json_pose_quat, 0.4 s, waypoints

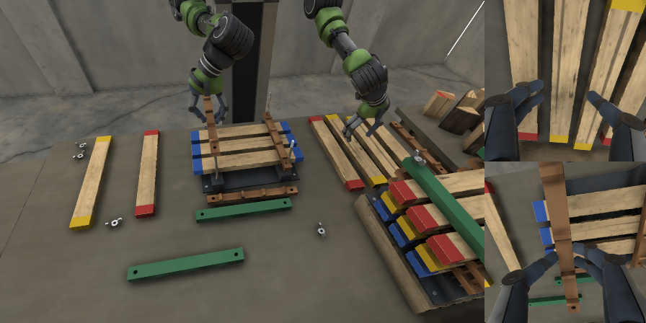R 397 -201 183, 1 1 -100, 4 100 1, 18, tips 0 -18 144, 12 17 146, -12 19 145. L 429 312 71, 0 0 -100, -3 100 0, 65, tips 0 42 146, 12 -41 147, -12 -41 147. Base. Camera 965 -222 629, -64 14 -75, 19 98 3
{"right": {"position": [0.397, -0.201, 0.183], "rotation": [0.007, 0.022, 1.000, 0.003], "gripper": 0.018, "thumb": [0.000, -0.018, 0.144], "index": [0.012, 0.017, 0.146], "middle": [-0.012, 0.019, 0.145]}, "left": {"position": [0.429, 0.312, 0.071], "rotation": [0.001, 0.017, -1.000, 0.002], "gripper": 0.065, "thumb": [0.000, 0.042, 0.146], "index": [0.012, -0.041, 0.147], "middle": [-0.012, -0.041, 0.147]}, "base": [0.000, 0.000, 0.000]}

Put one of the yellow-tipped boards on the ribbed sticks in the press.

{"right": {"position": [0.397, -0.201, 0.131], "gripper": 0.003, "thumb": [0.000, 0.000, 0.137], "index": [0.012, -0.004, 0.136], "middle": [-0.012, 0.008, 0.142]}, "left": {"position": [0.429, 0.311, 0.031], "rotation": [-0.003, 0.017, -1.000, -0.002], "gripper": 0.048, "thumb": [0.000, 0.032, 0.145], "index": [0.012, -0.032, 0.146], "middle": [-0.012, -0.032, 0.146]}}
